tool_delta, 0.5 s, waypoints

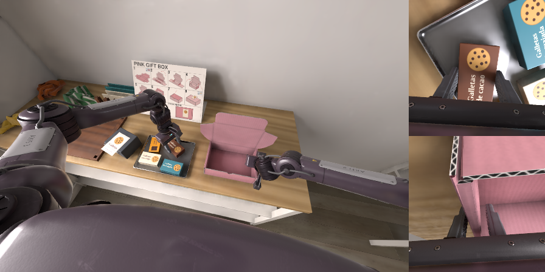R 245 657 319, 11 82 57, -98 -1 20, 28. L -157 660 393, 12 98 -12, -68 -1 -74, 56. Base. Head 12 55. Camera 1553, 0 82 57, 100 0 0

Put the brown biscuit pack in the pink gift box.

R480495429466513503511 L538502446505499476494 B500500500
